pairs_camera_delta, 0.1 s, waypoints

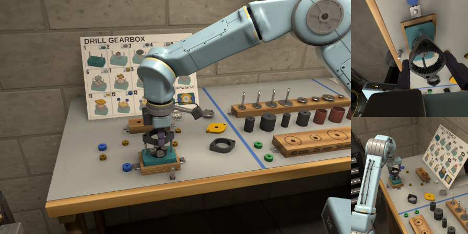R -39 62 699, -1 87 50, -21 -49 85, 59. Base. Camera 506, 1 -87 -50

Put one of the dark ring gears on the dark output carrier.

position x=+0 y=+6 z=+4 rotation rx=+0.3 ry=-0.3 rz=-0.3 grip=-10 | base forward=+0 left=+0 turn_left=+0.0
